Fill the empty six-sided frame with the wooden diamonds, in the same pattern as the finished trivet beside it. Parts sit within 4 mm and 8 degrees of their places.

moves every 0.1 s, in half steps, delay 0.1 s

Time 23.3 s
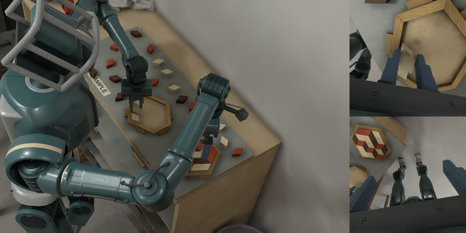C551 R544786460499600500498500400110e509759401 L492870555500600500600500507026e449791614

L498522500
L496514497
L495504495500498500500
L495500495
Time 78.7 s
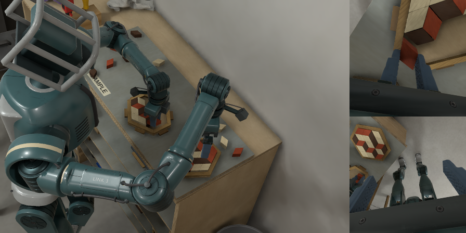C551 R544786460499600500498500400110e509759401 L511867536500600500544500590026e468817598

hold
hold
hold
L502506500
L502512500
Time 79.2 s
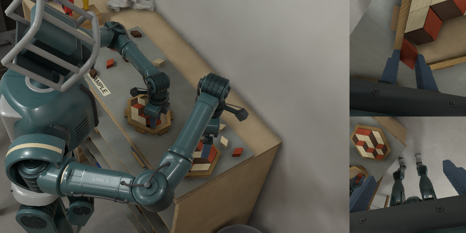C551 R544786460499600500498500400110e509759401 L511868536500600500544500590026e468817598

L500518500
L500518502
L497512504
L495506505
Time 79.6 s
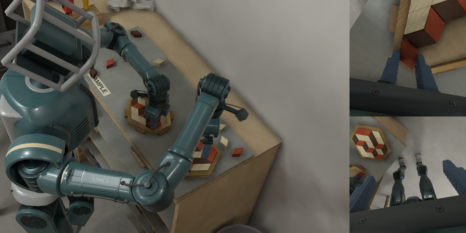C551 R544786460499600500498500400110e509759401 L511871537500600500544500590026e467818598

L497504506
L500508502
L498514500
L496516497
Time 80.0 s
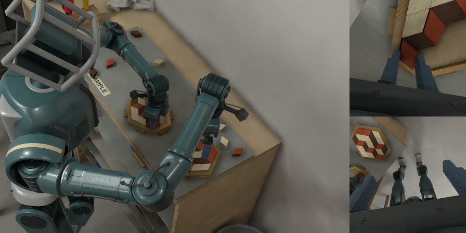C551 R544786460499600500498500400110e509759401 L511873537500600500544500590026e466818599

L498510498
hold
hold
hold
L500500500500500500514
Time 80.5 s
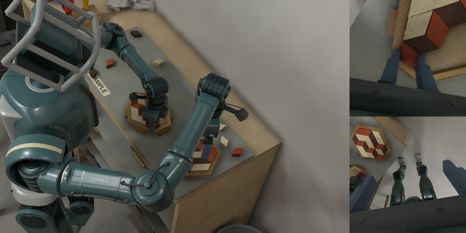C551 R544786460499600500498500400110e509759401 L510874537500600500544500590026e466819598

L500500500500500500508
hold
hold
L500494500
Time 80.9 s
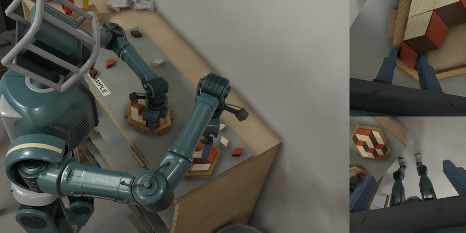C551 R544786460499600500498500400110e509759401 L510874537500600500544500590034e466819598

L500486500
L502476500
L504468501
L523470508500500500503
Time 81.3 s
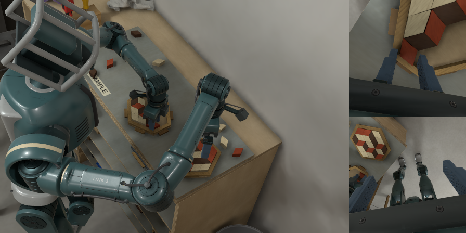C551 R544786460499600500498500400110e509759401 L511871537500600500544500590034e466818598

L554482518
L585492526500498502503
L604496532
L615500536498500500500
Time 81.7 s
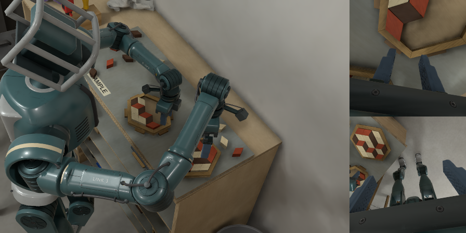C551 R544786460500600500498500400110e509759401 L524867541499600500543500590039e471817597

L615502538
L611504535
L604506532500498498500
L581506525
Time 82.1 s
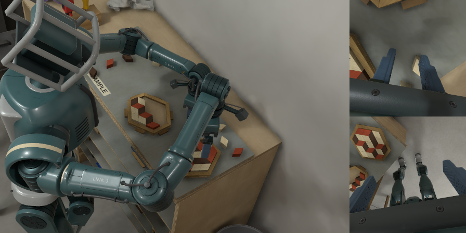C551 R544786460500600500498500400110e509759401 L549868549499600499543501590039e483816589

L546504517
L521504508
L507502503
hold
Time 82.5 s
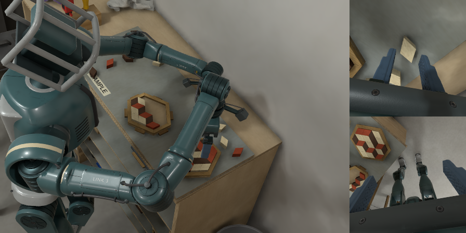C551 R544786460500600500498500400110e509759401 L558869552499600500543500590039e489815584

hold
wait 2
L500520500500504500500
L498536500500506500500
L498536500500504500500
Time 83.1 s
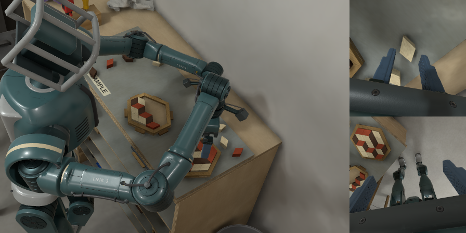C551 R544786460499600500498500400110e509759401 L558870552500600500544500590039e489815584

L500526500500502500500
L500516498
L500506500500500500482
hold
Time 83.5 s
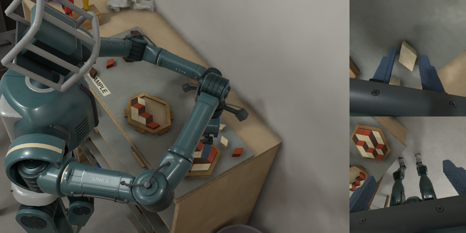C551 R544786460499600500498500400110e509759401 L558876552500600500546500589039e489817583

L500500500
hold
L500498500
L500486500500500500495
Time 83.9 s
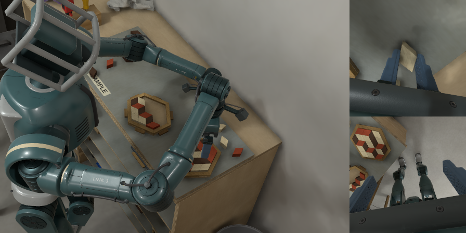C551 R544786460499600500498500400110e509759401 L558876552500600500546500589026e489817583

L500470500
L498456500500502500500
L488452500500506500500
L457464502500524500500
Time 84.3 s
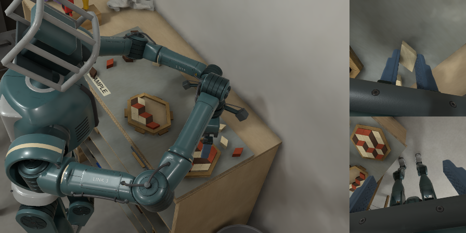C551 R544786460499600500498500400110e509759401 L558871552500600500546500589026e489815584

L424480504500544500500
L397494507500558502500
L380500508500568502500
L371504506500574502500
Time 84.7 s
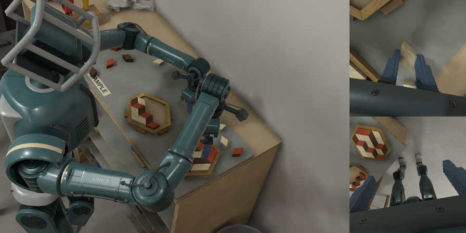C551 R544786460499600500498500400110e509759401 L543865553501600500569499572026e480812595

L371504506500574502500
L381506506500568502500
L397508505500558502500
L430506503500540502500
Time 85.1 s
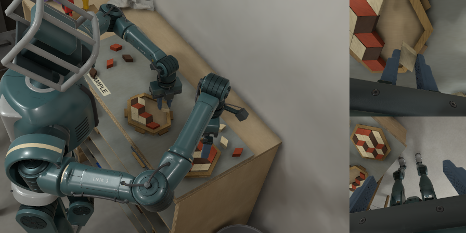C551 R544786460499600500498500400110e509759401 L516866554501600500596499527026e462803608

L463504501500522502500
L486504501
hold
L498502500
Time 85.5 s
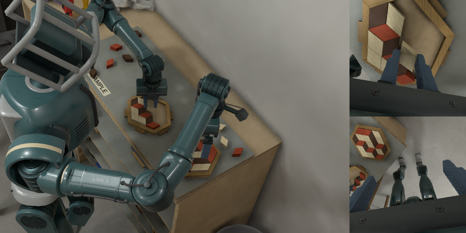C551 R544786460499600500498500400110e509759401 L506867555500600500600500508026e456798611

hold
L500500500500502500500
hold
hold
L502506502
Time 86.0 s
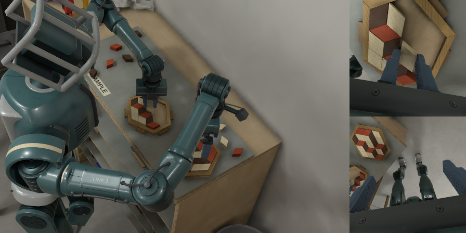C551 R544786460499600500498500400110e509759401 L506867555500600500600500507026e456798611

L504512503
L502524500
L500530500
L494522497
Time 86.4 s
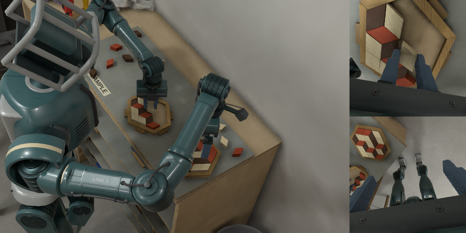C551 R544786460499600500498500400110e509759401 L506870555500600500600500507026e457799610

L489508494
hold
hold
hold
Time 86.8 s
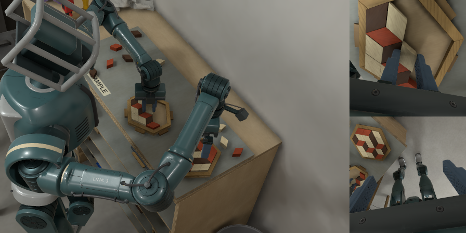C551 R544786460499600500498500400110e509759401 L505873554500600500600500507026e456800610

L498500500500500500515
L500500500500500500508
hold
hold
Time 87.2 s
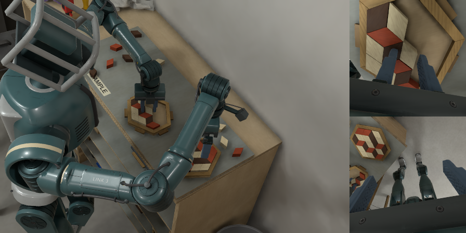C551 R544786460499600500498500400110e509759401 L505873554500600500600500507034e456800610

L500496500
L500490500
L500482500
L498476502
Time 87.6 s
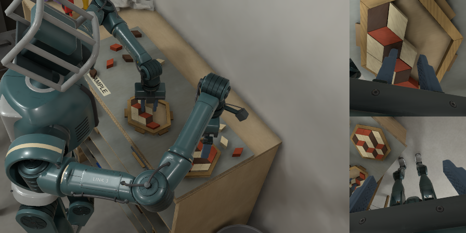C551 R544786460499600500498500400110e509759401 L505871554500600500600500507034e456799610

L486478520
L468486549
L451494576500500500504
L440498592
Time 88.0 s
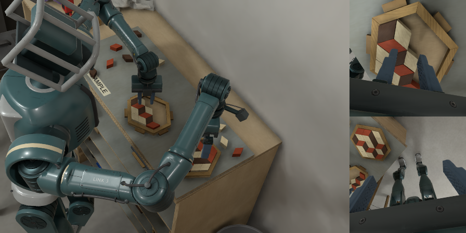C551 R544786460499600500498500400110e509759401 L500867562500600500600500507035e452792613

L434498602
L432498603
L431498605
L434498604
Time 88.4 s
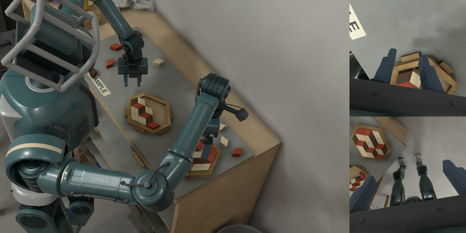C551 R544786460499600500498500400110e509759401 L486867584500600500600500507038e439765614

L433500606500502500503
L434500604
L434502600
L440504591
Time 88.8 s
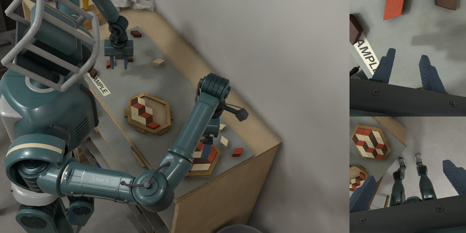C551 R544786460499600500498500400110e509759401 L471868606500600499600500507041e433748609

L454506571
L472506542
L488504520
hold
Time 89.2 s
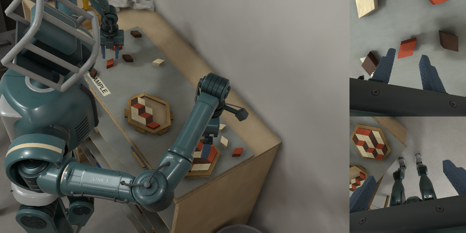C551 R544786460499600500498500400110e509759401 L463869619500600499600500506041e429746608

L498500502
hold
hold
hold
L500522500
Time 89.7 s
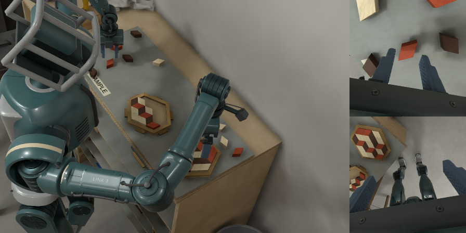C551 R544786460499600500498500400110e509759401 L462869620500600500600500506041e429747608

L500540500500502500500
L500540500
L500526502
L500514500
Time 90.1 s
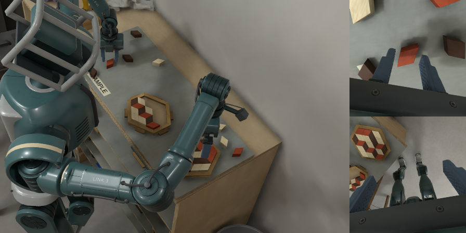C551 R544786460499600500498500400110e509759401 L462875620500600500600500505041e432751610

L502506500502500500480
hold
L500500500
hold
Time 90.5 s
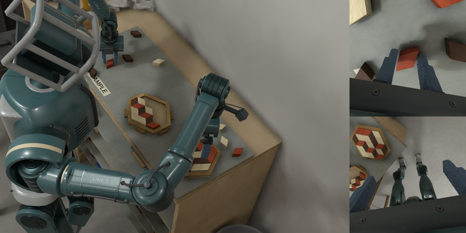C551 R544786460499600500498500400110e509759401 L462877620500600500600500505029e433753611

hold
hold
L500498500
L500484500
L500470498
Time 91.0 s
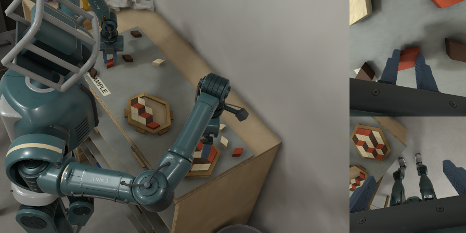C551 R544786460499600500498500400110e509759401 L462877620500600500600500505026e433752611

L503456496500502500500
L508452491498506500500
L526464470498518500500e488482490
L547482446500534500500e506498499
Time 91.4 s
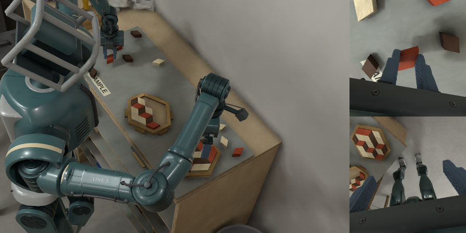C551 R544786460499600500498500400110e509759401 L463868619500600500600500503026e430746608

L565496425500546500500e521514510
L573500414500554502500e525532517
L578502409500556500500
L578502409500556500500
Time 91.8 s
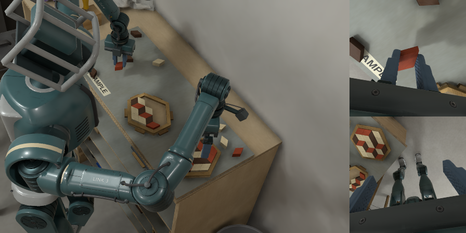C551 R544786460499600500498500400110e509759401 L476866604499600500596501471026e433749609

L578504409500558500500
L576504410500556500500
L570506418498552500500
L562506428498546500500
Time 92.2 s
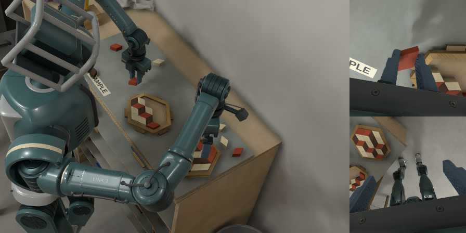C551 R544786460499600500498500400110e509759401 L492867584500600500575500434026e440766614

L541506453500530500500
L521504473500516500500
L508502489
L503500496500502500500
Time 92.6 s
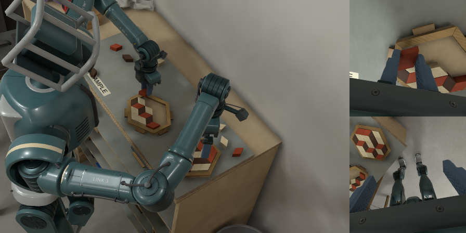C551 R544786460499600500498500400110e509759401 L502868573500600500557500418026e446782615

hold
hold
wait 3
L498506500
L496512499500498500500
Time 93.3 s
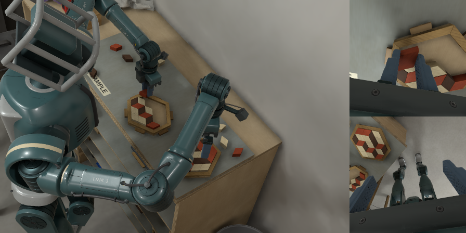C551 R544786460499600500498500400110e509759401 L502868573500600500556500417026e447783615

L498518500
L500518500
L497512495
L496506491
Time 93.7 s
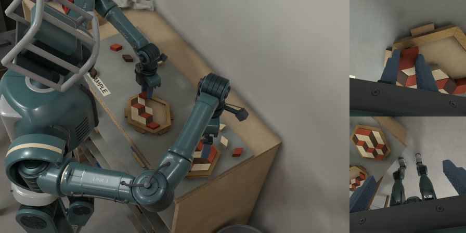C551 R544786460499600500498500400110e509759401 L502871573500600500557500418026e447785615

L495506493
L498508498
L496514499
L496518499
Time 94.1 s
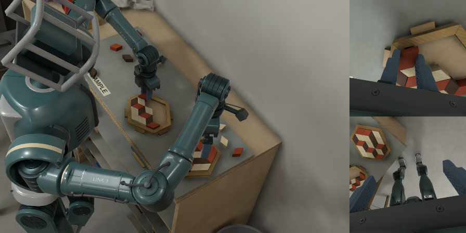C551 R544786460499600500498500400110e509759401 L501872572500600500557500418026e447786615

L496512499
hold
hold
L498500498500500500514
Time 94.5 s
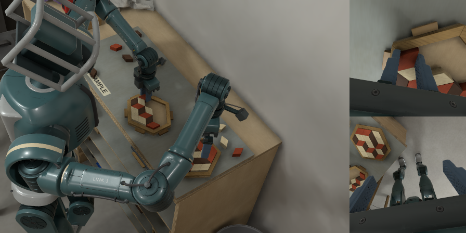C551 R544786460499600500498500400110e509759401 L501875572500600500557500418026e447787614

L500500500500500500508
hold
hold
L500498500
L500490500
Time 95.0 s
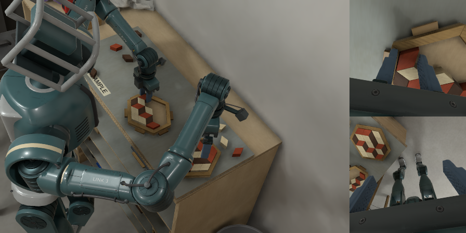C551 R544786460499600500498500400110e508759401 L501875572500600500557500418034e447787614

L500480500
L502472502
L504468511500498500503
L508476542500496502500
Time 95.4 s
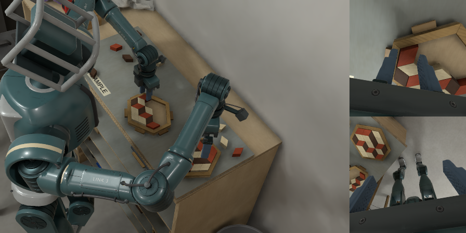C551 R544786460499600500498500400110e509759401 L501871572500600500557500418034e447784615

L516486576500494500504
L525494604500492500500
L528498621500492500500
L529500628500490500500
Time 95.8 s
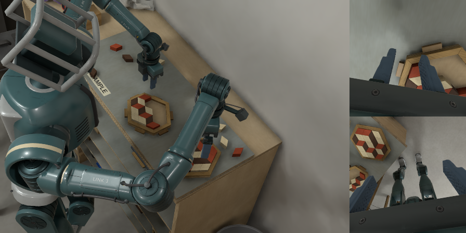C551 R544786460499600500498500400110e509759401 L504867587500600500560500420039e444776615

L527502627500490500500
L526506619500492500500
L524508602500492498500
L516508568
